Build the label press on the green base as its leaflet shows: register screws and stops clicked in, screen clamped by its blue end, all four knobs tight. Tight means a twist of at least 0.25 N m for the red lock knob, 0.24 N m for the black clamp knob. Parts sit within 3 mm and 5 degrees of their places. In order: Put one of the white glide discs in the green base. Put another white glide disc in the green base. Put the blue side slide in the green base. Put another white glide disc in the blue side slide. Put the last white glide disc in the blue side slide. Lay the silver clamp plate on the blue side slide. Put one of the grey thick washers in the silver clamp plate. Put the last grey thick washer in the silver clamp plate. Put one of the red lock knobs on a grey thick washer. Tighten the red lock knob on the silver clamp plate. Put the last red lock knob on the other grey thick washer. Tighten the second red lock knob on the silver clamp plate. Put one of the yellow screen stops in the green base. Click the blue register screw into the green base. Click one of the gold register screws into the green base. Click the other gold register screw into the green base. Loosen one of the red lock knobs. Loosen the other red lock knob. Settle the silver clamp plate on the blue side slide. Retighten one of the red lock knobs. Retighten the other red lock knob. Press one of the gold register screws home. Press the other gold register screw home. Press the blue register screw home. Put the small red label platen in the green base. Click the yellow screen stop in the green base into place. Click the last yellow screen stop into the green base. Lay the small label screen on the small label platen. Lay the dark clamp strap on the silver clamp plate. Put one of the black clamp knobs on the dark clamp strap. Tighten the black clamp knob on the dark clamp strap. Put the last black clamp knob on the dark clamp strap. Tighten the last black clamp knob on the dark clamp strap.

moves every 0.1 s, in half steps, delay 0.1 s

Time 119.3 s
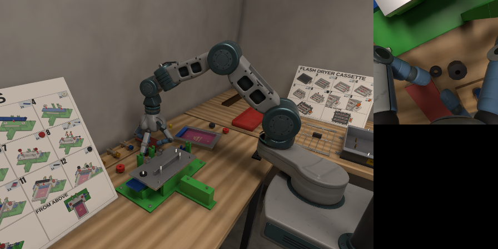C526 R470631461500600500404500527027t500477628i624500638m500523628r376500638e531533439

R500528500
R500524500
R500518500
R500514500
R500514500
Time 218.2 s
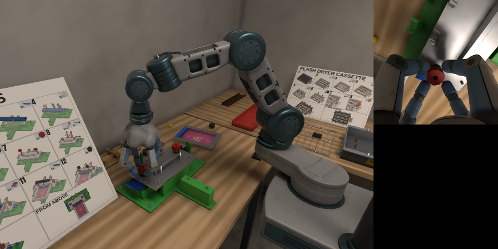C526 R470612400500600501563500423036t500473657i526500657m500528657r474500657e537523413

Rt500504500i495500500m500496500r505500500
Rt500504500i495500500m500496500r503500500
Rt500499500i500500499m500495500r500500499
R501500498t500502499i495500498m500496499r506500498
Rt500508497i487500494m500489495r515500494
R500500500t500514494i479500490m500482491r522500490
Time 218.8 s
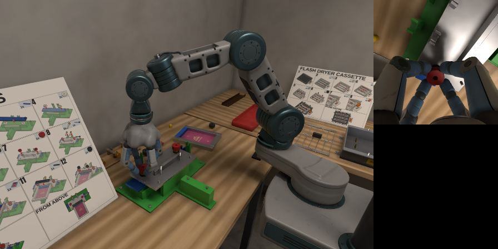C526 R470612400500600500563500423027t500476657i522500658m500523658r477500658e537523413

Rt500514493i478500488m500481489r523500488
Ri478500489
hold
hold
R500498500500540500500t500515493i475500487m500478488r526500486
R500498500500582500500t500519490i469500481m500472483r532500481
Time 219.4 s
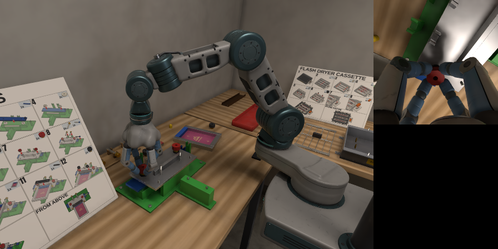C526 R470612400500600500561500421024t500478657i521500657m500522657r478500658e537523413

R500498500500600500500t500520489m500471482r532500480
R500498500500600500500i469500480
R500498500500600500500
R500498500500602500500
R500498500500602500500
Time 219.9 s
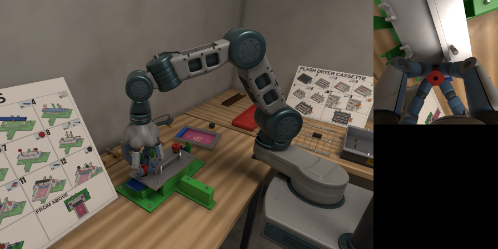C526 R470612400500600500475500403024t500479656i521500657m500521656r478500657e536522412

R500498500500600500500
R500498500500600500500
R500498500500602500500
R500498500500602500500
R500498500500598500500
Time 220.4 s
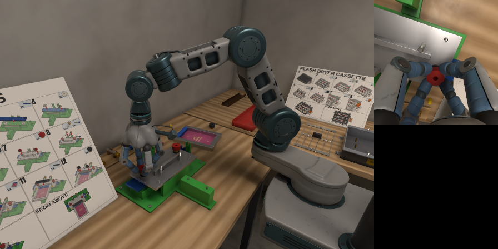C526 R470612400500600500407500463024t500479656i521500657m500521656r478500657e536521411

R502498501500588500500e502502501
R502498501500576500500
R502496501500570500500
R502498501500570500500
R503498499500568500500
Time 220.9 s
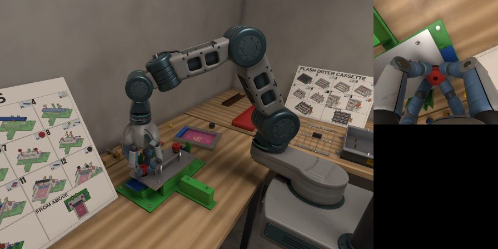C526 R470612400500600500407500537024t500479656i521500657m500521656r478500657e536520411

R503496499500568500500
R503496499500570500500
R503496499500570500500t500519490i469499481r532499480
R503496499500568500500
R503496499500568500500
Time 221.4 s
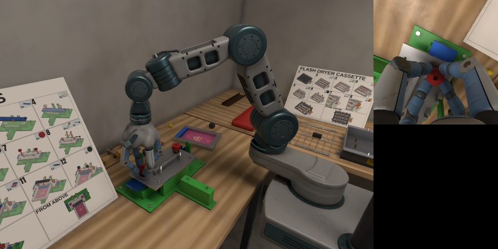C526 R470612400500600500448500585024t500479656i521500657m500521656r478500657e536519410

R503496499500570500500
R503496499500570500500
R501496498500568500500
R501496498500568500500
R503496499500570500500i469499481r533499480
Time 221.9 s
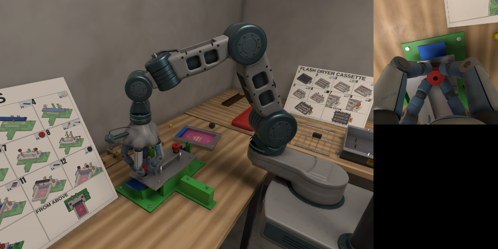C526 R470612400500600500509500600024t500479656i521500657m500521656r478500657e536518409

R503496499500570500500i469499481r533499480e501500503
R501496498500570500500i469499481r532499480
R501496498500566500500i469499481r532499480
R501496498500552500500i469499481r532499480
R500500500500500500500i469499481r532499480
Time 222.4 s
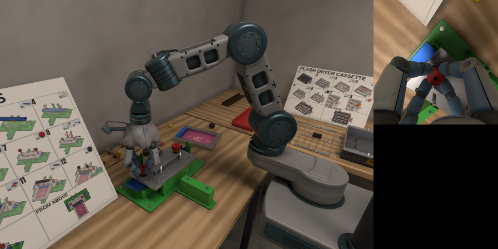C526 R470612400500600500565500576023t500479656i521500657m500521656r479500657e535518408

Ri469499481r532499480
Ri469499481r533499480
Ri469499481r533499480
Ri469499481r533499480
Ri469499481r533499480
R501498498500506500500i469499481r533499480
R501498498500514500500i469499481r533499480
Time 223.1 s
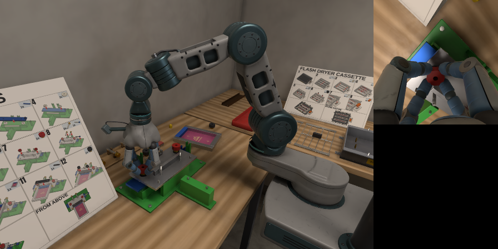C526 R470612400500600500561500579024t500479656i521500657m500521656r478500657e535518408

R501500498500520500500i469499481r533499480
R501500498500524500500i469499480r532499479
R500498500500518500500i469498480r532498479
R500498500500510500500i469498480r532498479
Ri469498481r532498480
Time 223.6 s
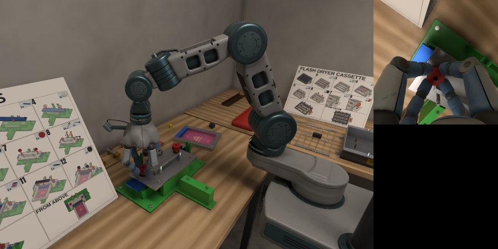C526 R470612400500600500573500569023t500479656i521500657m500521656r479500657e535518408

Ri469498481r532498480
Ri469498480r532498479
Ri469498480r532498479
Ri469498480r532498479
R501498498500512500500i469498481r532498480
R501498498500526500500i469498481r532498480
R500498500500524500500i469498480r532498479
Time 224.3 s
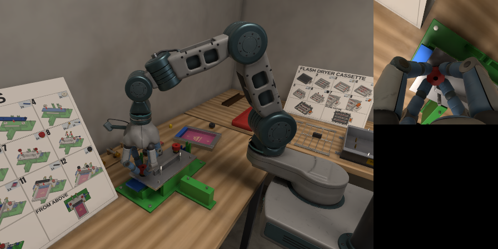C526 R470612400500600500576500565023t500479656i521500657m500521656r479500657e535518408

R500498500500514500500i469498480r532498479
Ri469498480r532498479
Ri469498480r532498479
Ri469498480r532498479
Ri469498480r532498479
Rt500518491i470498482m500472483r531498481
Rt500509496i485499492m500486493r516499492
Rt500499500i501500500m500501500r499500500
Rt500498500i502500500m500502500r498500500
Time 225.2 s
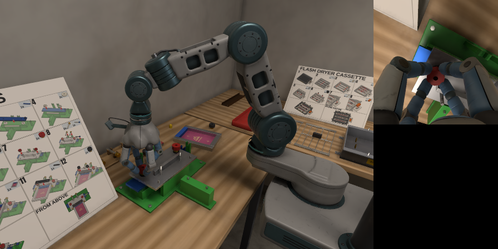C526 R470612400500600500581500559024t500478656i521500657m500522657r478500657e535518407

Rt500496500i504500500m500504500r496500500
Rt500493500i508500500m500507500r492500500
Rt500493501i508500500m500507500
Ri505500500
hold
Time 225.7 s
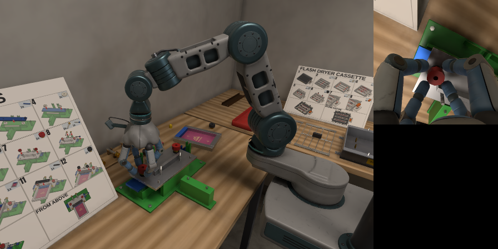C526 R470612400500600500582500558041t500470657i530500657m500530657r470500658e535518407

hold
Rm500500501
R500488500
R500468500
R500446512
R497430531t500501500i499500500m500498500r502500500
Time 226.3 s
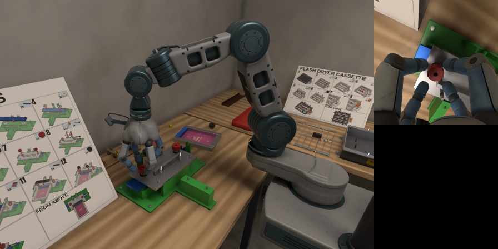C526 R470608400500600500582500558043t500469657i531500657m500531658r469500658e536517407

R491438561t500505500i495500500m500494500r506500500
R484460592
R475488608498496499500t500505500i495500500m500494500r506500500
R467512610496490500500t500501500i499500500m500498499r502500499
R451538583493482503500t500506498i491500497m500490496r510500496
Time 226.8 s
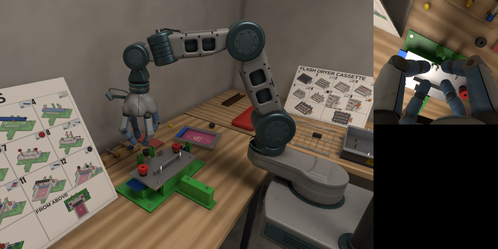C526 R465597421500600499580501559031t500475658i526500657m500525658r475500658e537517414

R429560544492474505500t500501500i499500500m500499500r502500500
R414570504490470505500t500506498i492500497m500491497r509500497
R412574474488468507500t500510495i485500493m500485493r515500493
R419570460490470508500t500499501i502500501m500503501r497500501
R429562452493476507500
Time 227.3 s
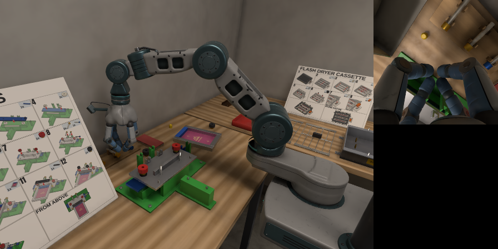C526 R446613426499599490563509577009t500484654i514500653m500512653r488500653e518532422

R441552455494484506500
R455538463i504500502m500505502r495500502
R472522477
R488508490
hold
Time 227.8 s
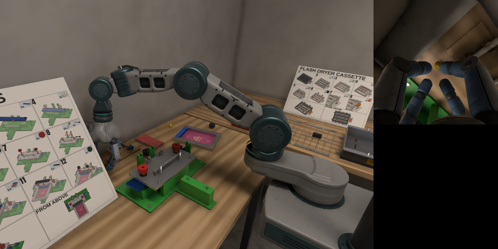C526 R434624417497599486555513582026t500477658i523500657m500523657r477500657e505547419

hold
R500502500
R500514500
R500528500
R500532500e500512504
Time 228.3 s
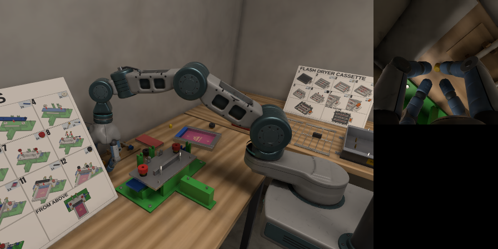C526 R434626418497599486555513582027t500477658i523500657m500523657r477500657e505547419

R500528500e500510504
R500520500e501508503
R500516500
R500510500
R499506502
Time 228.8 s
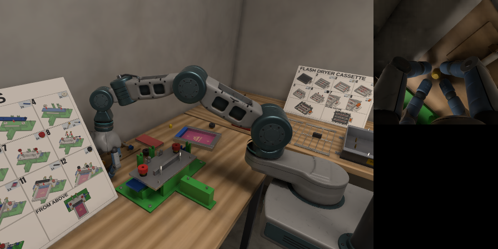C526 R434632417497599486555513582027t500477658i523500657m500523657r477500657e505550419

hold
hold
Rt500505500i495500500m500496500r505500500
hold
Rt500505500i495500500m500496500r505500500
Rt500505500i495500500m500496500r505500500
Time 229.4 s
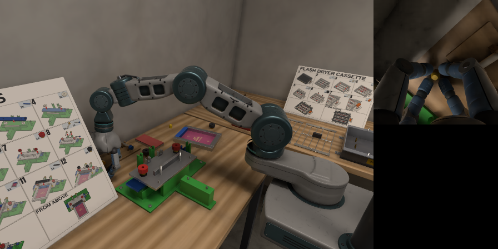C526 R434632418497599486555513582019t500481658i519500657m500520657r481500657e504550419

Rt500505500i495500500m500496500r505500500
Rt500505500i495500500m500496500r505500500
Rt500502498i497500498m500497498r503500498
Rt500506496i491500495m500491495r509500495
Rt500510494i485500491m500485492r515500491
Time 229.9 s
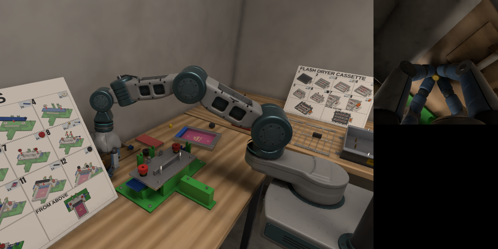C526 R434632418497599486555513582013t500485658i516500658m500517657r484500658e504550419

Rt500511495i483500491m500484492r516500491
Rt500510495i484500491
hold
hold
R510482507m500484492
R524464515
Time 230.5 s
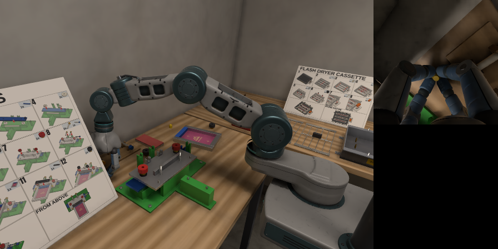C526 R434632418497599486555513582011t500486657i515500657m500516657r485500657e504550419

R543450530
R559444541
R573438552
R581436555
R586436555
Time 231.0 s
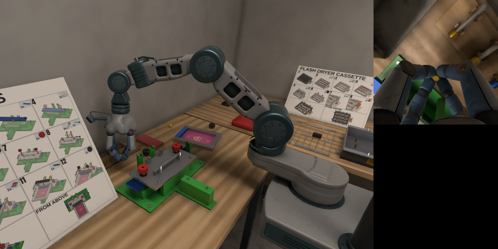C526 R448618428496599487555513582011t500486657i515500657m500516657r485500657e516536425

R588436552
R595438537
R601444517499496497500
R600458481501492498500e594454494
R593474448501488498500
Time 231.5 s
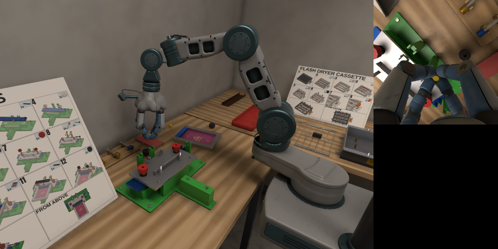C526 R473602437496599487554513583011t500486657i515500657m500516657r485500657e539520430

R580492421499486497500
R562504400499484497500
R550512389501482498500
R546512389501482498500
R541512388499482497500
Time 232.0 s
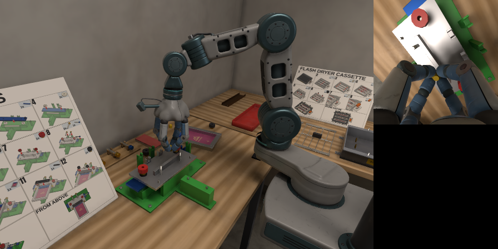C526 R491602414498599488542512590011t500486657i515500657m500516657r485500657e559512422

R538510386499480497500
R532506385501480498500
R527508384500482500500
R521528390498484499500
R517550404498484499500
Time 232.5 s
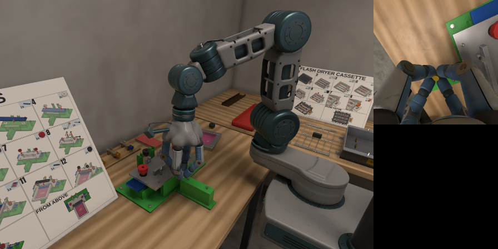C526 R500605383501599488526511596011t500486657i515500657m500516657r485500657e562510413

R510572433500486500500
R507584464500490500500
R504576486
R501558498
R499530502t500509496i484501492m500484491r515501492
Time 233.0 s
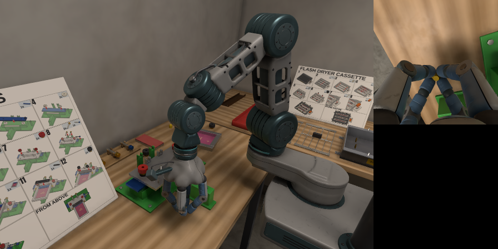C526 R503624370503599489517511598011t500486657i515500657m500516657r485500657e551512404

R499510502
hold
hold
R500510500
R498520499
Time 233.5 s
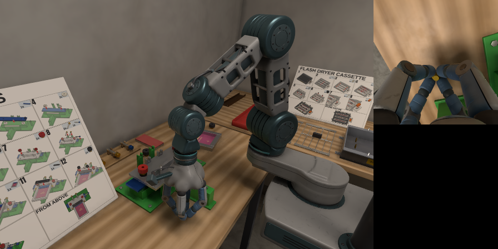C526 R503626370502599488517511598011t500486657i515500657m500516657r485500657e548513403

R498522499
R500520500
R502514501
R500510500t500509495i484501491r515501492
R500506500
